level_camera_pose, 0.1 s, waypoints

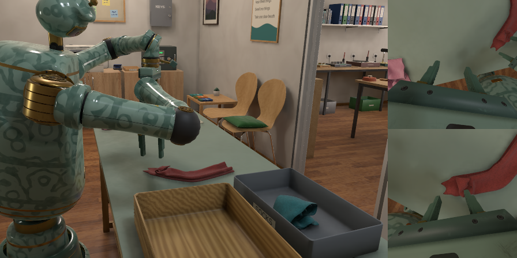R -130 400 1092, 4 100 2, 94 -3 -33, 55. L -157 258 1315, 0 100 1, -20 1 -98, 60. Base. Camera 469, 1 28 96, 100 -2 0
R467600523504600502594497467055 L461564579500600501480501402060 B500500500

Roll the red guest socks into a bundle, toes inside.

R467599523499600502595502467055
